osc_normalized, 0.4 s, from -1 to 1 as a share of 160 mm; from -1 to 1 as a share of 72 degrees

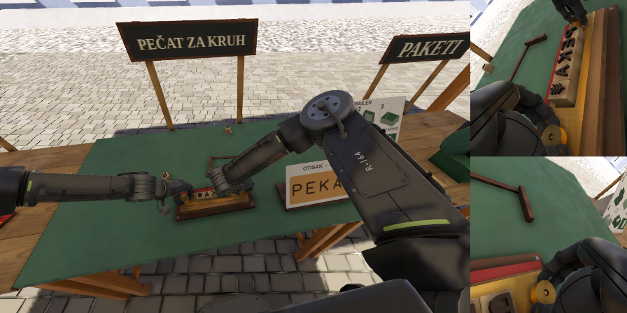R 479 -103 47, 0 0 -100, 61 -79 0, 21, tips 11 23 104, 21 56 106, 5 57 106, -8 34 50, -18 33 45. L 480 107 48, -1 1 -100, -66 75 1, 21, tips 15 -23 104, 20 -56 105, 5 -57 105, -8 -33 50, -18 -33 45. Base. Camera 133 -13 613, 68 -13 -73, -19 -98 0

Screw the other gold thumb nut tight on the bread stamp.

[0.002, 0.002, -0.003, 0.002, 0.003, 0.482, 0.33, -0.002, -0.038, 0.003, -0.002, 0.030, 0.002, 0.000, 0.033, 0.002, 0.000, 0.000, 0.000, 0.000, 0.000, 0.000, 0.003, 0.000, -0.002, 0.001, 0.001, 0.482, 0.35, -0.001, 0.027, 0.006, -0.001, -0.023, 0.002, 0.001, -0.019, 0.001, 0.000, 0.000, 0.000, 0.000, 0.000, 0.000, 0.000, 0.000, 0.000]
